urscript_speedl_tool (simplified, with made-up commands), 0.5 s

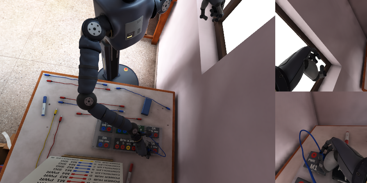R 242 989 -23, 70 71 -8, -11 0 -99, 3, tips 18 34 106, 18 58 108, 6 46 62, -10 44 56, -22 42 51. L 412 457 545, 31 87 -39, -54 50 67, 12, tips 17 -28 106, 17 -66 108, 6 -43 74, -10 -40 66, -21 -39 60. Base. Camera 1044, 15 92 36, 99 -16 0

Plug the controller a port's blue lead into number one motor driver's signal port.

right: speedl(in_tool([-0.004, -0.003, 0.006, 0.00, 0.00, 0.00]), a=5)
right: rq_move(255)
right: set_thumb([0.000, 0.000, 0.000])
right: set_index([0.000, 0.000, 0.000])
right: set_middle([0.000, 0.000, 0.000])
right: set_ring([0.000, 0.000, 0.000])
right: set_little([0.000, 0.000, 0.000])
left: speedl(in_tool([0.000, 0.000, 0.000, 0.00, 0.00, 0.00]), a=5)
left: rq_move(223)
left: set_thumb([0.000, 0.000, 0.000])
left: set_index([0.000, 0.000, 0.000])
left: set_middle([0.000, 0.000, 0.000])
left: set_ring([0.000, 0.000, 0.000])
left: set_little([0.000, 0.000, 0.000])
set_base([0.000, 0.000, 0.000])
